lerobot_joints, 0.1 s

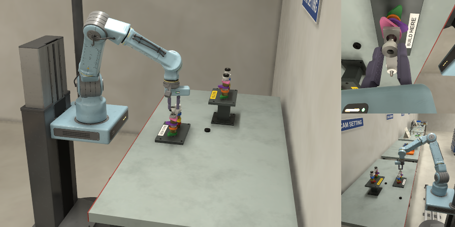R joints 66 37 68 113 -60 69 -104, 479 -140 154, 0 0 -100, -96 -27 0, 24. Torso joints 511. Base. Camera 790 -1773 783, -17 91 -37, 98 20 2
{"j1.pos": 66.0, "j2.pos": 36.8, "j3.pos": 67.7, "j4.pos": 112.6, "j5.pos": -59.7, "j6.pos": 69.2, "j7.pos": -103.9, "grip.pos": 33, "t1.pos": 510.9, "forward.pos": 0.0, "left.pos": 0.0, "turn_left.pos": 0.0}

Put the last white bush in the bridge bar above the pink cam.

{"j1.pos": 65.6, "j2.pos": 37.4, "j3.pos": 67.0, "j4.pos": 113.1, "j5.pos": -60.1, "j6.pos": 68.1, "j7.pos": -103.0, "grip.pos": 20, "t1.pos": 510.9, "forward.pos": 0.0, "left.pos": 0.0, "turn_left.pos": 0.0}
